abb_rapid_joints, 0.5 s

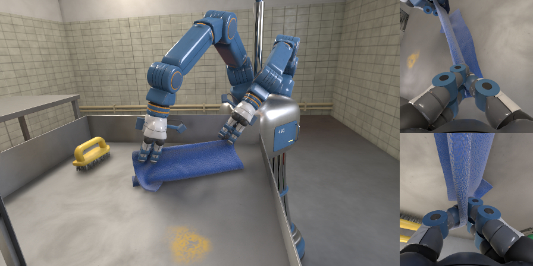R joints 46 38 -31 70 -1 44 -46, 239 -755 1012, -10 -29 -95, 95 -32 0, 0, tips 0 -14 116, 16 6 119, -17 6 119. L joints -58 85 3 48 28 35 -5, 298 -509 1025, -14 -67 -73, -76 54 -35, 0, tips 0 4 116, 17 -5 118, -19 -10 120. Torso joints 253. Camera 812 -989 1275, -77 56 -32, 60 80 -4
T_ROB_R: MoveAbsJ [46.1,37.8,-31.2,70.1,-1.0,43.5,-46.2], vmax, fine, tool0;
T_ROB_R: g_MoveTo 0.0;
T_ROB_R: Set_thumb [0.0,-13.5,116.5];
T_ROB_R: Set_index [15.9,6.3,118.8];
T_ROB_R: Set_middle [-16.9,6.5,118.8];
T_ROB_L: MoveAbsJ [-58.1,84.7,3.0,47.9,28.2,35.4,-4.5], vmax, fine, tool0;
T_ROB_L: g_MoveTo 0.0;
T_ROB_L: Set_thumb [0.0,4.0,115.7];
T_ROB_L: Set_index [16.7,-4.6,118.0];
T_ROB_L: Set_middle [-19.2,-9.9,120.3];
Set_torso [252.6];

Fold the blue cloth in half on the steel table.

T_ROB_R: MoveAbsJ [48.7,33.6,-27.1,68.6,3.1,45.0,-49.6], vmax, fine, tool0;
T_ROB_R: Set_thumb [0.0,-2.8,110.0];
T_ROB_R: Set_index [15.2,-0.4,114.9];
T_ROB_R: Set_middle [-15.6,0.6,115.5];
T_ROB_L: MoveAbsJ [-60.6,79.0,-0.1,48.7,24.7,31.9,-4.9], vmax, fine, tool0;
T_ROB_L: Set_thumb [0.0,-5.1,109.6];
T_ROB_L: Set_index [15.1,2.3,114.1];
T_ROB_L: Set_middle [-15.0,2.6,114.5];
